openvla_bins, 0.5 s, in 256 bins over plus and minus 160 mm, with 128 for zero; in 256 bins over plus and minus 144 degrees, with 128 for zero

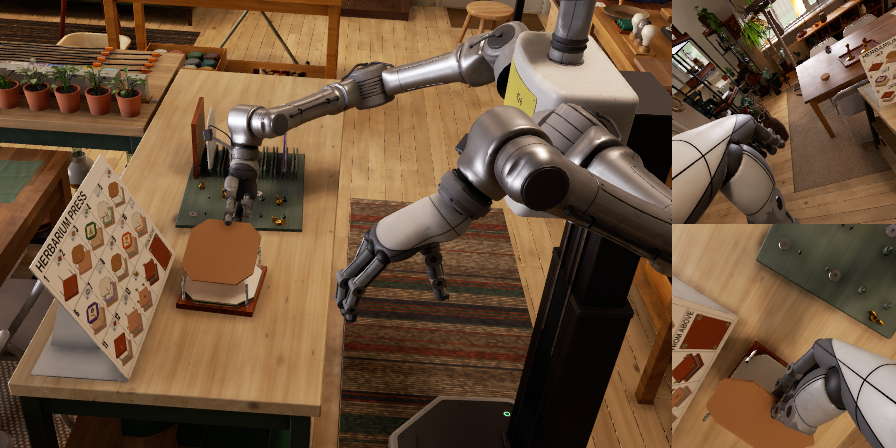R -241 -5 1744, -13 85 -50, 0 51 86, 0, tips 17 42 134, 26 57 135, 7 57 135, -11 46 60. L 71 86 950, -5 83 56, 96 -10 25, 104, tips 9 10 133, 25 -112 135, 6 -113 135, -11 -113 131. Base. Camera 1107, 6 -83 -55

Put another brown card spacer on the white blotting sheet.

128 147 143 130 128 128 0 128 127 128 128 128 128 128 128 128 128 128 128 128 128 128 128 128 128 255 128 128 128 128 128 128 128 128 128 128 128 128 128 128 128
